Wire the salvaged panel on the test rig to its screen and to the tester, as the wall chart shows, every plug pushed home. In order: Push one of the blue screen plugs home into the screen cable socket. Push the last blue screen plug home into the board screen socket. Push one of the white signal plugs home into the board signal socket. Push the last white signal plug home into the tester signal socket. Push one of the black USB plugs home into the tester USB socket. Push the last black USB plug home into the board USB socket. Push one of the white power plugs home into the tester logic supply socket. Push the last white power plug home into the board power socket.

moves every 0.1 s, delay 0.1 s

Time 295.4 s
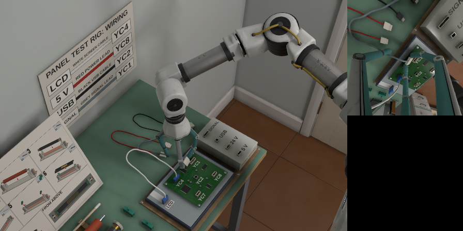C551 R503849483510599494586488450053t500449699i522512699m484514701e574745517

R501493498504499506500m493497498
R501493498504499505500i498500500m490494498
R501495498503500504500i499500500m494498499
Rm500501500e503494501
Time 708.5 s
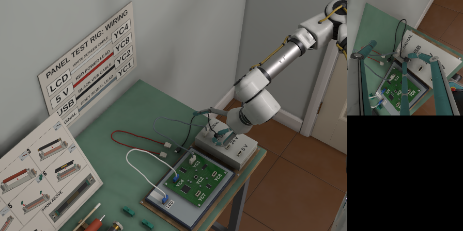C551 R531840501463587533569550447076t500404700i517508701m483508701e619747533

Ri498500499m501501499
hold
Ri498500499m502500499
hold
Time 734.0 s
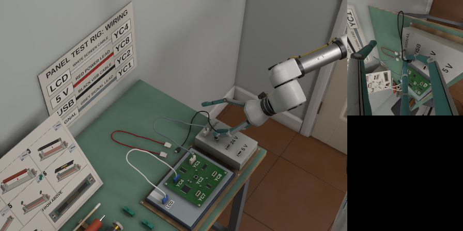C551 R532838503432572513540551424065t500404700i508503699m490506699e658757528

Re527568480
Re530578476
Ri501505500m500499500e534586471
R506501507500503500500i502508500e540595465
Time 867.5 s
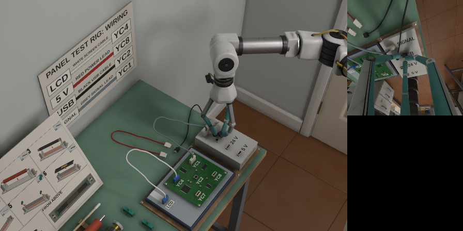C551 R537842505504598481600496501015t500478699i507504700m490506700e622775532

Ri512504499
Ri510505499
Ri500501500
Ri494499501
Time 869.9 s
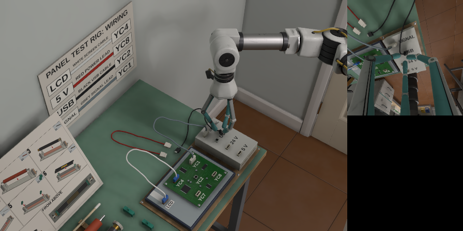C551 R537837505504598481600496501017t500478699i510506700m490506700e621774533

hold
hold
hold
hold
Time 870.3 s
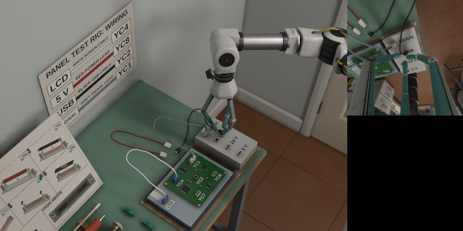C551 R537837505504598481600496501017t500478699i510506700m490506700e621774533

hold
hold
hold
Ri510505500m491505500
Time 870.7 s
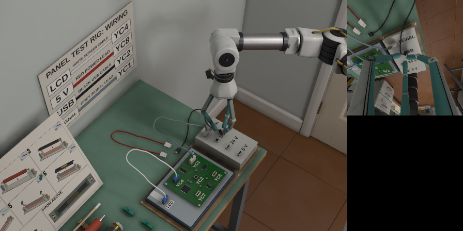C551 R537837505504598481600496501017t500478699i510506700m490506700e621774533

hold
hold
hold
hold
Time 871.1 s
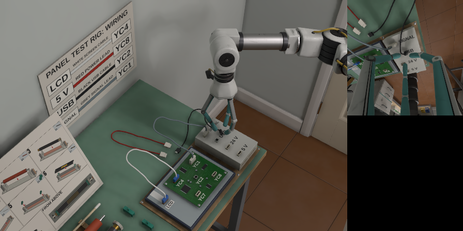C551 R537837505504598481600496501031t500478699i519511700m481511700e621774533

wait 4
R499498498503498502500
R498498498506496504500
R497497498511494508500
R496498498514492510500
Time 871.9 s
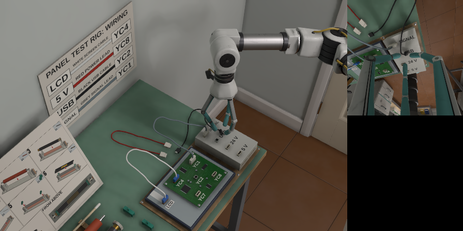C551 R536837505502599484600498503031t500478699i519511700m481511700e622773533

R497499498513492510500
R497502498511493508500
R498505498e507497502
R499507499
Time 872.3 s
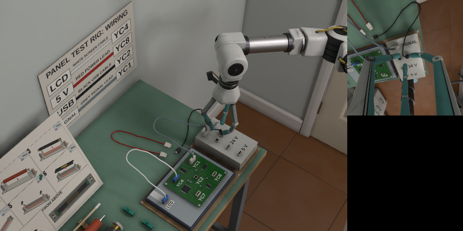C551 R534837506493600497599507511031t500478699i519511700m481511700e624772533

R500507499
R501507499
R500506499500500501500
R500505499
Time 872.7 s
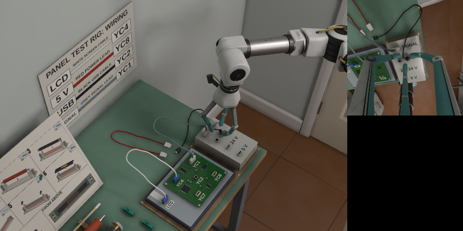C551 R534840506492600499599508513031t500478699i519511700m481511700e624772533

R500504499
R501503499
hold
hold
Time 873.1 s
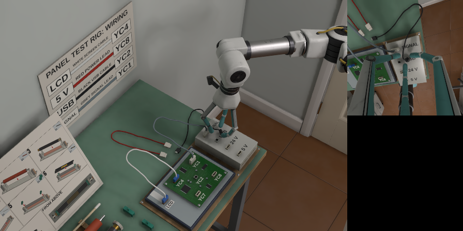C551 R534841506492600499599509513031t500478699i519511700m481511700e625772533

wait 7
R500500499
R500501499
hold
hold
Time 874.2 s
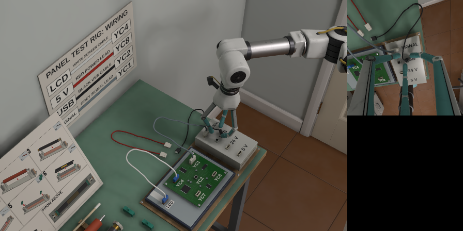C551 R534842506491600499599509513031t500478699i519511700m481511700e625773533

hold
hold
Ri492496500m508496500
hold
hold
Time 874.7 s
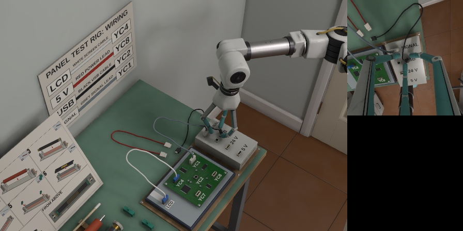C551 R534842506491600499599509513023t500478699i514508700m487508700e625773533

hold
Ri497499499m502498499
Ri496498499m503498498
Ri495498499m504497498
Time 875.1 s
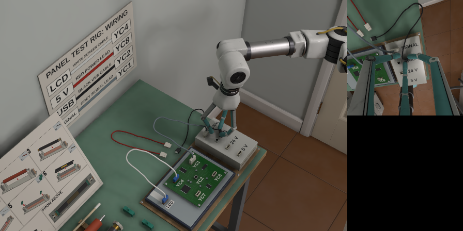C551 R534842506491600499599509513021t500478699i512507700m488506700e625773533

Ri495498499m504498498
Ri495499499m505499498
Ri495500498m506501498
hold
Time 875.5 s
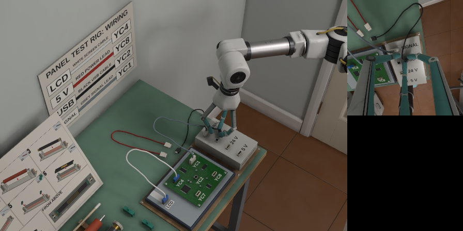C551 R534842506491600499599509513019t500478699i512506700m488505699e625773533

hold
Rt500511500i500501500m501501501
Ri499501500m501501502
hold
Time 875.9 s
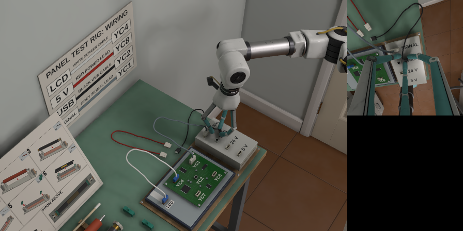C551 R534842506491600499599509513016t500486700i512507700m487507700e625773533

Ri497501500m503500501
Ri497500500m504499499
Ri496499500m505498498
hold
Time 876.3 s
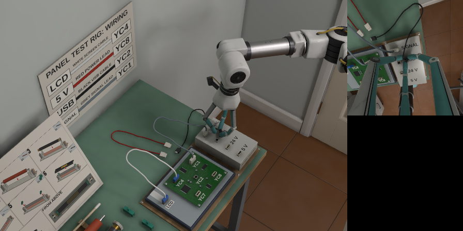C551 R534842506491600499599509513014t500489700i512508700m488507701e625773533

hold
hold
R500499498
R499500498
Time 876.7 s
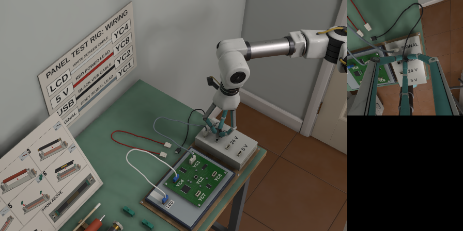C551 R534842506491600499599509513013t500489700i512507701m488507700e625773533

R498500498
R498500498
R498500498
hold
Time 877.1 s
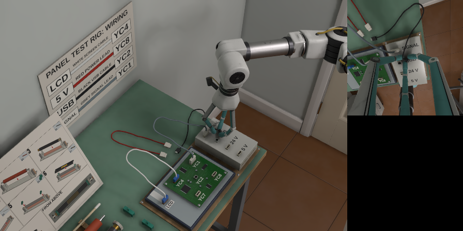C551 R533842506492600499599509513014t500488700i512507701m488507700e624773533

hold
hold
hold
hold
hold
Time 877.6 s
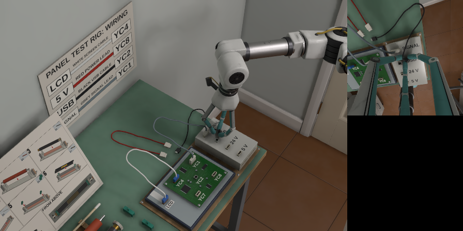C551 R533842506492600499599509513014t500488700i512507701m488507701e624773533

hold
hold
Ri495497498m504497498
Ri493495497m506496497
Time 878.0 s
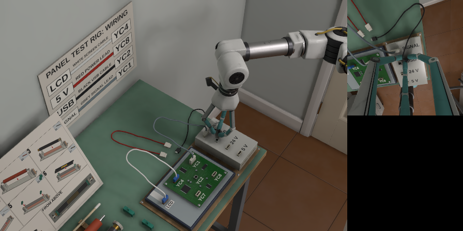C551 R533842506492600499599509513014t500488700i512507700m488507700e624773533

Ri491493496m508495496
Ri489493496m510496496
Ri487495496m511497496
Ri486498496m513500497
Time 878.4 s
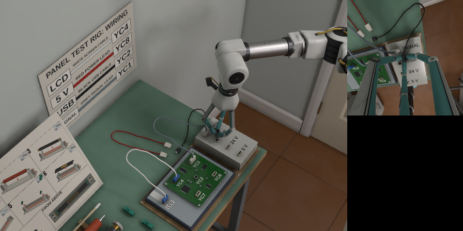C551 R533842506491600499599509513011t500488700i511503699m489503699e624773533

hold
hold
hold
Rt500505500i498505500m504503500
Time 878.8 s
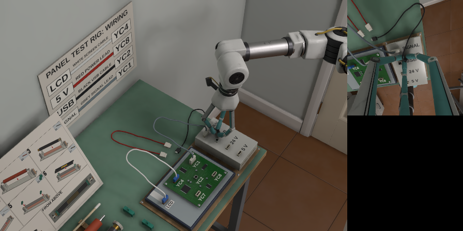C551 R533842506491600499599509513011t500488700i511503699m489504700e624773533

Ri496507501m505504500
Ri495508500m507504499
Ri492506500m509503499
R500500499i490501498m510500498
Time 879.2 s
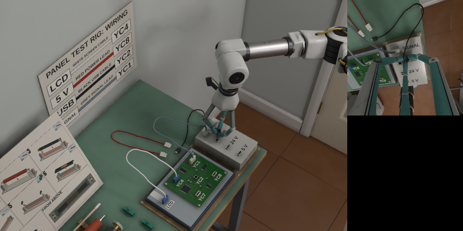C551 R533842506491600499599509513011t500493700i512510701m489508700e624773533

Ri488496496m511497496
hold
hold
hold
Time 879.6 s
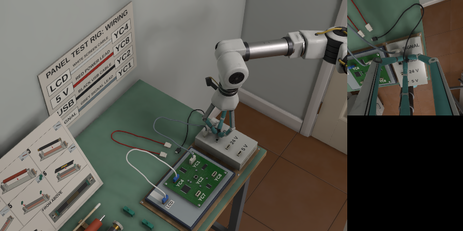C551 R533842506491600499599509513010t500493700i511508700m489507700e624773533

hold
hold
hold
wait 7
R502500499500500504500
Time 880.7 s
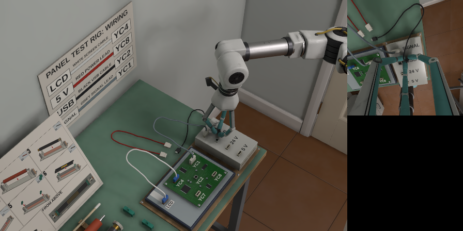C551 R533842506491600499599509513010t500493700i511508700m489507700e624773533

R503500499499500508500
R504500499498500513500
R505500499498500516500
R505500500497500519500i498496499m502499500
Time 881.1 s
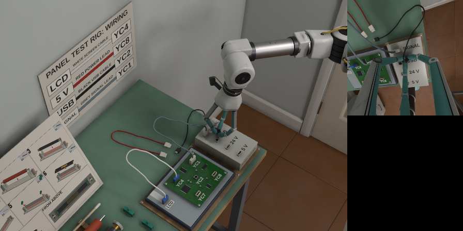C551 R533842506481598498597519512010t500493700i511508700m489507700e632773534

R506501500497500521500i497494498m504498499
R506501500497500522500i495492498m505497499
R506500499497500522500i492493497m508497498
R506499499497500521500i490494497m509498498
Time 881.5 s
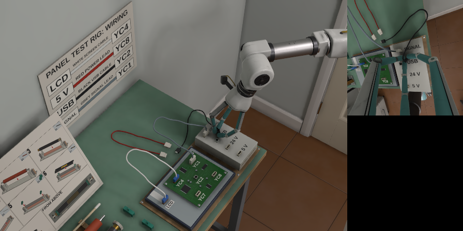C551 R533842506460591495591541512009t500492700i512503700m489504700e648771534

R505500499497500519500i488498496m511500497
R504500499497499516500
R503500499498499512500
R502499499499500508500
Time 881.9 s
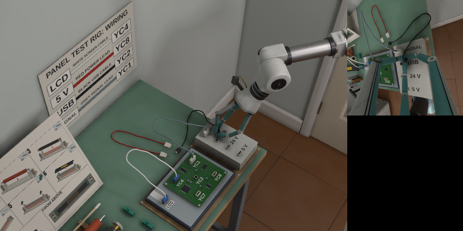C551 R533842506444582493582557511008t500493700i512502700m489505700e659768532

hold
hold
hold
hold
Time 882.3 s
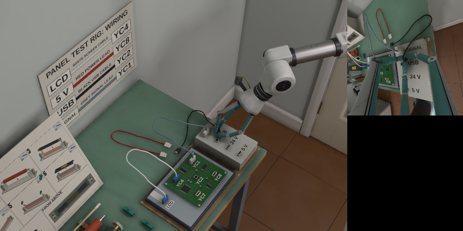C551 R533842507441580493580560510008t500493700i512502700m489505700e661767532

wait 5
R500498498
R500496498
R500494498
R500493498
R501492497500501500500
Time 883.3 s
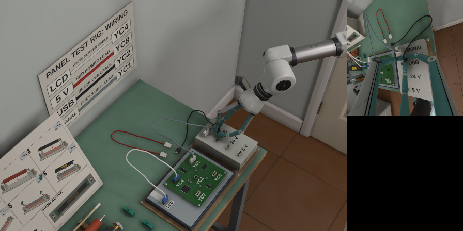C551 R533841506441580493580560510008t500493700i512502700m489505700e661767532

R501492496500503500500
R502494492500510500500
R502496488501516500500
R503497485502521501500
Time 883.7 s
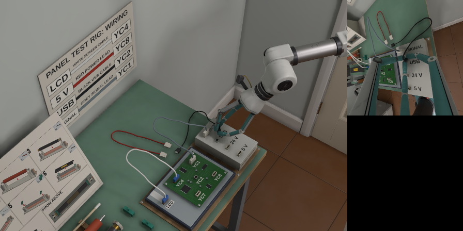C551 R534840505441580497580560504008t500493700i512502700m489505700e661767532

R502497485502524501500
R502497485502525501500
R502498485502526501500
R501498485502526501500
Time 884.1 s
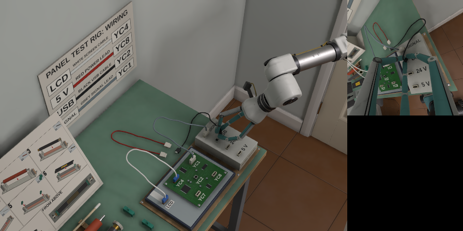C551 R535839502441580514578560485008t500493700i512502700m489505700e655771533

R501497486502525501500e466520500
R501497487501523502500e468518499
R501498488500521503500
R501499488500519503500
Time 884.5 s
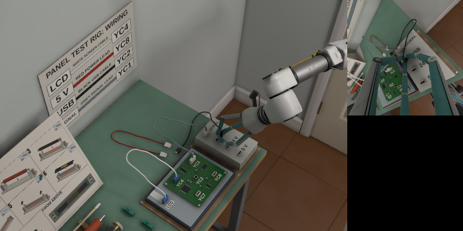C551 R535839499445578529571562466008t500493700i512502700m489505700e644777533

R501500489500517503500
R501500490500514503500
R501500492500511503500
hold
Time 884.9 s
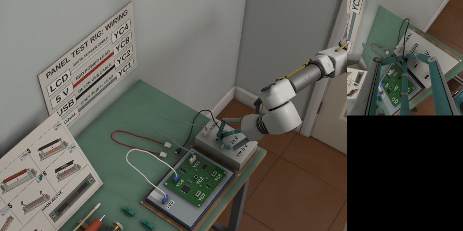C551 R535839497448577538562564455008t500493700i512502700m489505700e637783531

hold
hold
hold
hold
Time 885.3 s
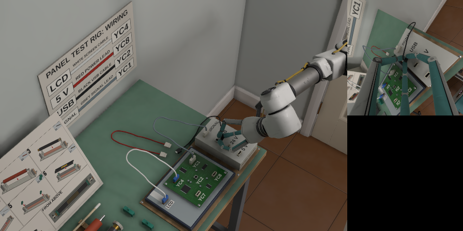C551 R535839497449576539560565453008t500493700i512502700m489505700e635784531

Rt500498500i496506500m502500499
Ri494509500m503501499
Ri492510499m504501498
Ri490505497m507500497
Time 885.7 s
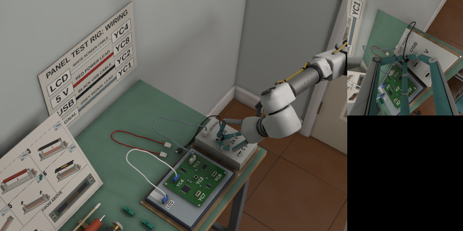C551 R535839497449576539560565453013t500491700i510511701m487506700e635784531

Ri490498496m510499496
Ri491489495m513498496
hold
hold
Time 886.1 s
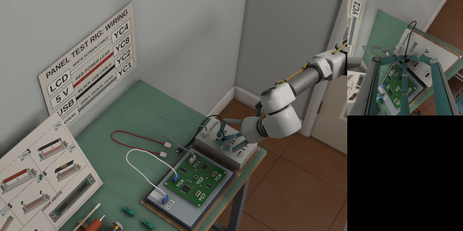C551 R535839497449576539560565453010t500491700i512508700m490505699e635784531

hold
hold
hold
hold
hold
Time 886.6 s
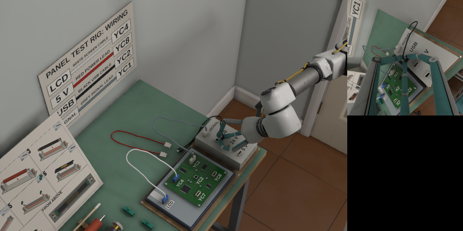C551 R535839497449576539560565453010t500491700i512506699m490505699e635784531

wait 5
R499499499500499500500
R499500500501497499500
R499501501501494499500
R499501501501492499500
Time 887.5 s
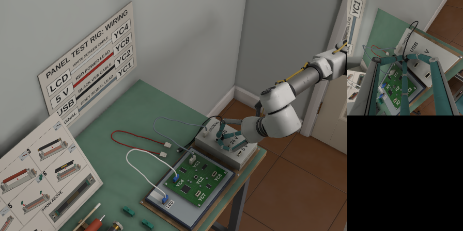C551 R535839497448576538562564455010t500491700i512506699m490505699e636783531

R498501502
R498502501501496500500
R497502501501498501500
R498502500503499503500
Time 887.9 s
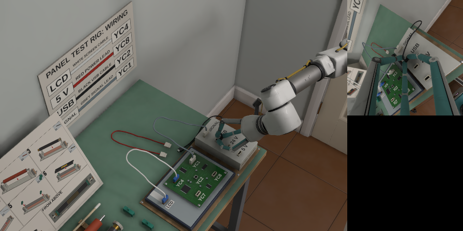C551 R534840498446576536564565459010t500491700i512506699m490505699e639782532

R499502500506500507500
R500502498509500511500e508503499
R499502494509500512500i495499501m501502502e497489504
R498500494507499511500i493498500m502503502e484469507
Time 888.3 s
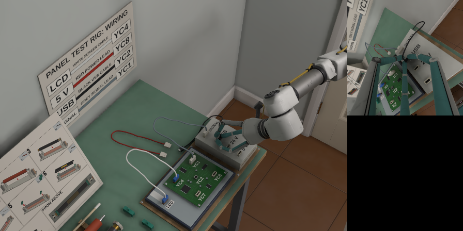C551 R534841498440568541558573464011t500491700i512506700m489505699e639783531

R500499498506500508500i490497500m503502502e476454511
R501499502504500505500i489495498m506501500e482460508
Ri488494496m509499498
Ri488492494m513497495
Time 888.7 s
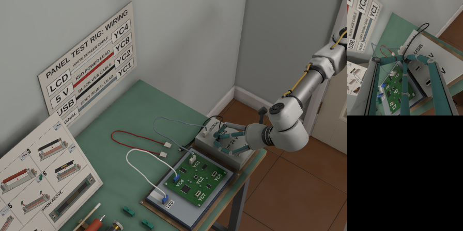C551 R533840498435561545553579469012t500491700i509507702m487507702e632772534

hold
hold
Ri500501499m504498498
Ri499502498m507498496
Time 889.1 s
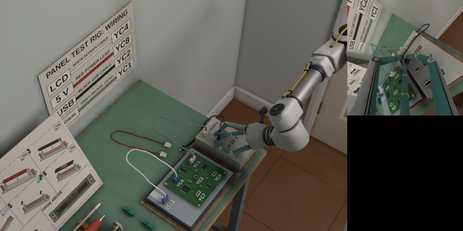C551 R533840498435561545553579468011t500490700i510505700m488506701e632771534

Ri498503497m509497495
Ri495501497m511497495
Ri491499497m511497496
R501499498i487496497m510498498
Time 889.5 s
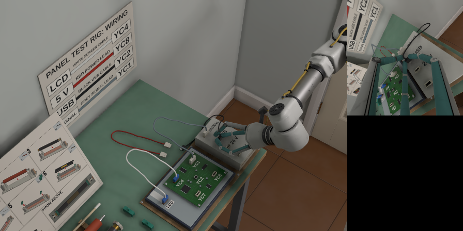C551 R533840499435561545553579468011t500491700i514508699m491504698e632771534

hold
hold
hold
R501499498
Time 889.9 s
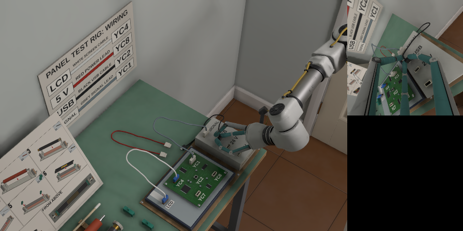C551 R533841499435561545553579468010t500491700i512507700m490504699e632771534

R502498498
hold
R501498498
hold
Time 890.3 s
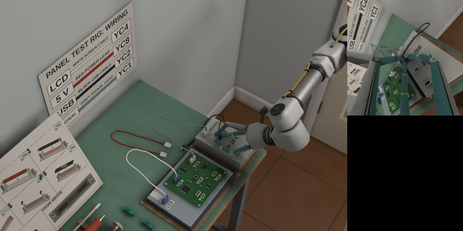C551 R534840498435561545553579468010t500491700i512507700m490504699e633771534

hold
R500498498
R500497498
R500496499
R500495499
R500495500
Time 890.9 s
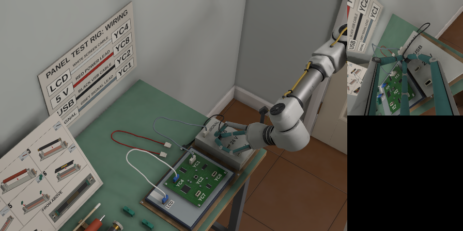C551 R533840498435562545553579468010t500491700i512507700m490504699e632771534

R499496501
R497497502
R497497502
R497498502
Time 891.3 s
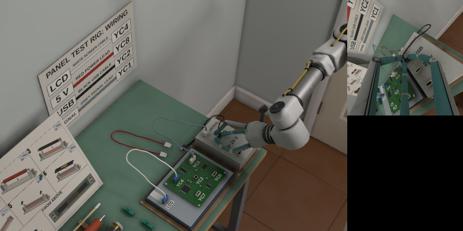C551 R533839499435562545553579468010t500491700i512507700m490504699e633770534

R498498501
hold
hold
hold
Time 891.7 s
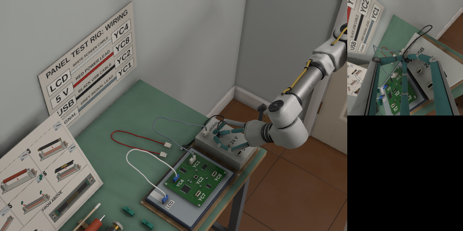C551 R532839500435561545553579468010t500491700i512507700m490504699e633770534

R500499499
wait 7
R500498499499500498500
R499498500498500495500
R498497500496500491500
R497497501494499489500
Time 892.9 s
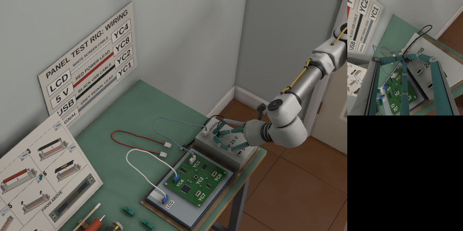C551 R532839500437564544555577467010t500491700i512507700m490504699e632769535

R497497500494499489500
R497496500494499490500
R499497499
hold
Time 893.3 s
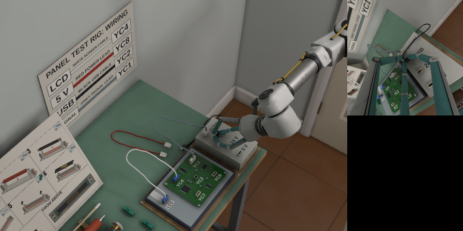C551 R532839500444573539564568463010t500491700i512507700m490504699e632766535

hold
hold
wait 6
R500500498501501499500
R500501498501502498500
